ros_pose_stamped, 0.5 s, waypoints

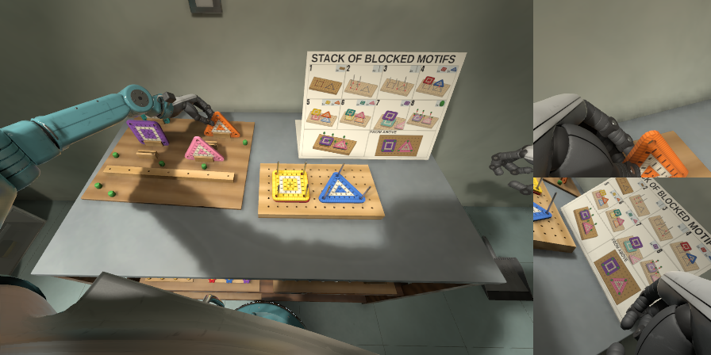R 556 -452 121, 8 9 -99, 71 69 12, 9, tips 18 30 107, 18 64 107, 7 43 74. L 637 323 75, 11 -65 -75, -99 -17 0, 0, tips 15 -39 124, 24 -54 125, 6 -54 125. Base. Head 14 55. Camera 158 17 522, 56 14 -82, 24 -97 0
right_pose: {position: {x: 0.5560, y: -0.4518, z: 0.1214}, orientation: {x: 0.388, y: 0.920, z: 0.058, w: 0.021}}
right_gripper: {position: 0.0094}
right_thumb: {thumb_x: 0.0177, thumb_y: 0.0295, thumb_z: 0.1065}
right_index: {index_x: 0.0177, index_y: 0.0644, index_z: 0.1074}
right_middle: {middle_x: 0.0066, middle_y: 0.0434, middle_z: 0.0739}
left_pose: {position: {x: 0.6372, y: 0.3225, z: 0.0754}, orientation: {x: 0.715, y: -0.602, z: 0.271, w: 0.230}}
left_gripper: {position: 0.0000}
left_thumb: {thumb_x: 0.0150, thumb_y: -0.0394, thumb_z: 0.1238}
left_index: {index_x: 0.0238, index_y: -0.0544, index_z: 0.1249}
left_middle: {middle_x: 0.0063, middle_y: -0.0541, middle_z: 0.1246}
base: {forward: 0.0000, left: 0.0000, turn_left: 0.000}
head: {pan: 0.244, tilt: 0.960}

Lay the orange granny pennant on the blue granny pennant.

right_pose: {position: {x: 0.5561, y: -0.4516, z: 0.1215}, orientation: {x: 0.385, y: 0.921, z: 0.055, w: 0.020}}
right_gripper: {position: 0.0095}
right_thumb: {thumb_x: 0.0176, thumb_y: 0.0295, thumb_z: 0.1066}
right_middle: {middle_x: 0.0066, middle_y: 0.0437, middle_z: 0.0735}
left_pose: {position: {x: 0.6373, y: 0.3223, z: 0.0906}, orientation: {x: 0.715, y: -0.602, z: 0.271, w: 0.230}}
left_gripper: {position: 0.0001}
left_thumb: {thumb_x: 0.0170, thumb_y: -0.0582, thumb_z: 0.1169}
left_index: {index_x: 0.0216, index_y: -0.0454, index_z: 0.1219}
left_middle: {middle_x: 0.0054, middle_y: -0.0454, middle_z: 0.1205}
base: {forward: -0.0001, left: 0.0006, turn_left: 0.000}
head: {pan: 0.243, tilt: 0.960}
